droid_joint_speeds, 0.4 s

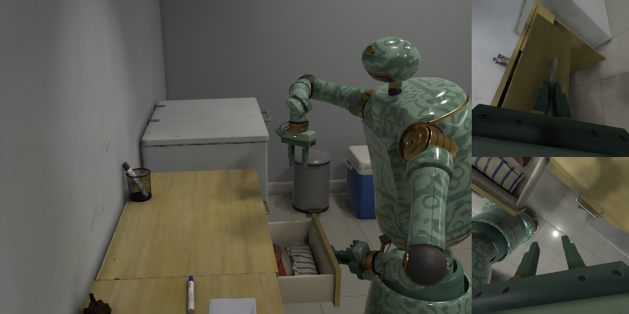R joints 114 56 -93 137 130 -108 66, 388 -205 874, 0 -1 -100, 76 -65 0, 40. L joints 44 55 -112 123 -69 -54 53, 308 83 672, 63 -73 -25, -38 -1 -93, 9. Torso joints 183. Base. Camera 632 1461 1482, -2 -94 -33, -100 3 -3

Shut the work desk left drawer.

[-0.01, 0.00, 0.00, 0.00, -0.01, 0.00, 0.00, 0.63, 0.22, -0.03, 0.05, -0.11, 0.08, 0.18, 0.10, 0.96, 0.003, 0.000, 0.000, 0.000]
